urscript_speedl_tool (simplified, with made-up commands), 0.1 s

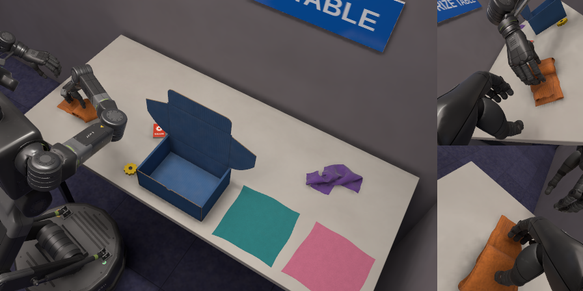R -568 1449 1277, 12 99 -7, -85 14 50, 68, tips 15 5 125, 21 89 126, 4 88 126, -13 89 122, -27 91 109. L -689 1390 1385, 34 94 -6, -93 35 16, 50, tips 15 -14 125, 21 -79 125, 4 -80 125, -12 -80 122, -27 -82 109. Base. Camera 2297, 3 81 59, 100 -4 0

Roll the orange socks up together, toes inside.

right: speedl(in_tool([0.002, -0.004, -0.034, -0.28, -0.01, 0.08]), a=5)
right: rq_move(55)
right: set_thumb([0.000, 0.019, 0.000])
right: set_index([0.000, -0.015, 0.000])
right: set_middle([0.000, -0.015, 0.000])
right: set_ring([0.000, -0.015, 0.000])
right: set_little([-0.001, -0.016, 0.004])
left: speedl(in_tool([0.000, 0.000, 0.000, 0.00, 0.00, 0.00]), a=5)
left: rq_move(121)
left: set_thumb([0.000, 0.000, 0.000])
left: set_index([0.000, 0.000, 0.000])
left: set_middle([0.000, 0.000, 0.000])
left: set_ring([0.000, 0.000, 0.000])
left: set_little([0.000, 0.000, 0.000])
set_base([0.000, 0.000, 0.00])
